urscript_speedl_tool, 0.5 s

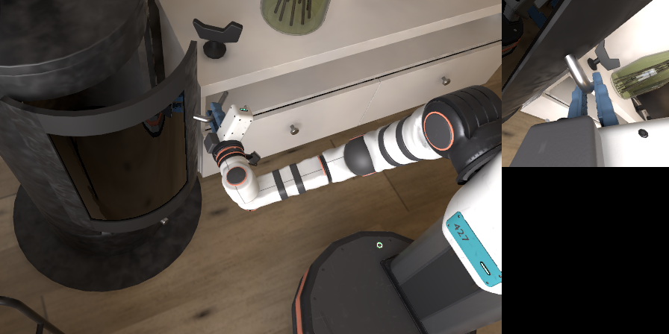R -2 888 644, -31 15 94, 33 -91 25, 13. Camera 1530, 8 87 49, 100 -10 0

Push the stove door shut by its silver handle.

speedl(in_tool([0.037, 0.009, 0.153, 0.17, 0.37, -0.06]), a=5)
rq_move(255)
